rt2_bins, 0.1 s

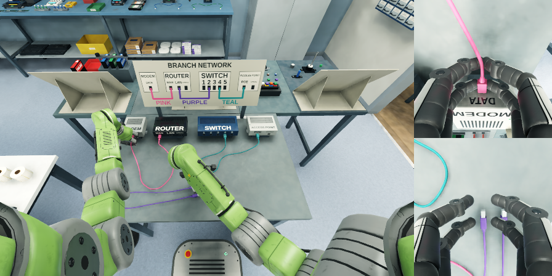R 391 28 55, 3 -21 -98, -99 -16 0, 22, tips 18 -19 147, 18 19 147, -18 19 146, -18 -19 146. L 624 401 46, 28 0 -96, -1 100 0, 0, tips 18 4 145, 18 -5 145, -18 -13 146, -18 11 146. Base. Head 0 54. Camera 107 2 786, 59 0 -81, 0 -100 0

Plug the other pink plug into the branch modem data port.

0 128 128 120 128 128 128 209 128 128 128 128 128 128 128 128 128 128 128 128 128 128 128 128 128 128 255 128 142 132 128 110 134 128 112 134 128 145 134 128 128 128 128 128
